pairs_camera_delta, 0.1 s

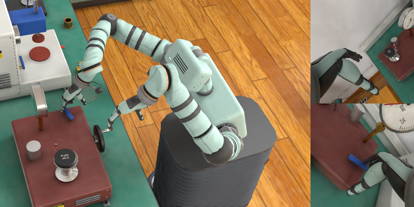R -319 13 2022, 1 61 79, -92 32 -23, 54, tips 13 -6 105, 13 86 105, 6 37 62. L -88 54 1556, -10 65 75, 93 -22 31, 81, tips 13 10 103, 18 -89 104, 3 -89 105. Camera 1685, 10 -65 -75

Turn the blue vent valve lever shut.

R: position x=+8 y=-5 z=+5 rotation rx=+0.2 ry=+0.2 rz=+0.0 grip=-1 thumb thumb_x=+0 thumb_y=+1 thumb_z=+0 index index_x=-2 index_y=-2 index_z=+0 middle middle_x=+0 middle_y=+0 middle_z=+0 | L: position x=+0 y=+0 z=+0 rotation rx=-0.1 ry=+0.0 rz=+0.0
